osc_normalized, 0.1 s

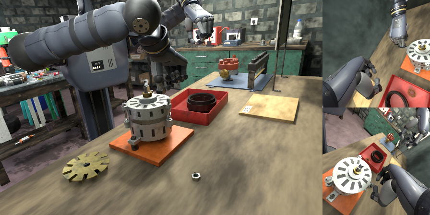R 587 -18 176, 0 1 -100, -43 90 1, 6, tips 17 32 106, 18 62 108, 6 44 74, -10 41 66, -21 39 60. L 515 183 273, 1 0 -100, -97 26 -1, 6, tips 18 -32 106, 18 -62 108, 7 -44 74, -10 -40 66, -21 -39 60. Camera 1002 -344 345, -75 55 -37, 62 78 -9

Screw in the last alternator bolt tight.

[0.002, 0.000, -0.004, -0.005, -0.002, 0.007, 0.87, 0.000, 0.000, 0.000, 0.000, 0.000, 0.000, 0.000, 0.000, 0.000, 0.000, 0.000, 0.000, 0.000, 0.000, 0.000, 0.000, 0.000, 0.000, 0.000, 0.000, 0.000, 0.88, 0.000, 0.000, 0.000, 0.000, 0.000, 0.000, 0.000, 0.000, 0.000, 0.000, 0.000, 0.000, 0.000, 0.000, 0.000]
